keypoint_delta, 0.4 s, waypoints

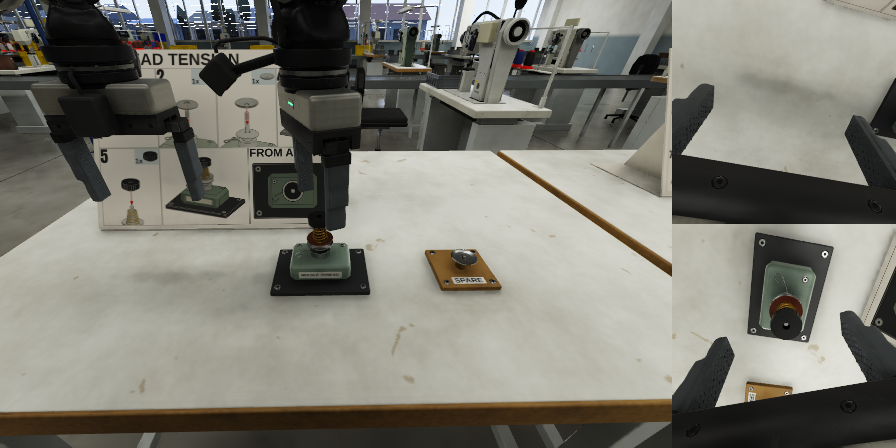R -20 157 295, 0 100 0, -40 0 92, 89. L -234 155 313, 0 100 0, 100 0 2, 110. Base. Head 11 33. Camera 279, 0 55 83, 100 0 0

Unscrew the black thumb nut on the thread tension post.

R500526502480500546520500454 L500500501502500499502502499 B500500500
